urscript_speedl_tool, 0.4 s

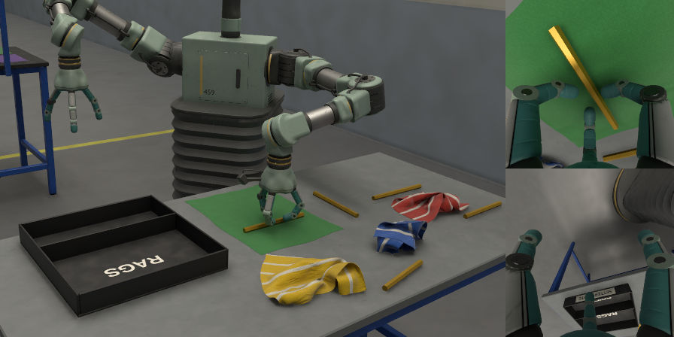R -490 465 1630, 0 100 0, 97 0 -24, 142, tips 0 -82 147, 71 41 147, -71 41 147. L 84 640 1382, 0 100 1, -60 -1 80, 35, tips 0 26 132, 22 -13 132, -22 -13 133. Base. Camera 655, 1 34 94, 100 -4 0

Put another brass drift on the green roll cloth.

speedl(in_tool([0.000, 0.000, 0.000, 0.00, 0.00, 0.00]), a=5) # right
rq_move(0) # right
set_thumb([0.000, 0.000, 0.000]) # right
set_index([0.000, 0.000, 0.000]) # right
set_middle([0.000, 0.000, 0.000]) # right
speedl(in_tool([-0.044, 0.001, -0.077, 0.01, 0.00, -0.34]), a=5) # left
rq_move(183) # left
set_thumb([0.000, 0.003, 0.000]) # left
set_index([0.003, -0.001, 0.000]) # left
set_middle([-0.003, -0.001, 0.000]) # left
set_base([0.000, 0.000, 0.000])
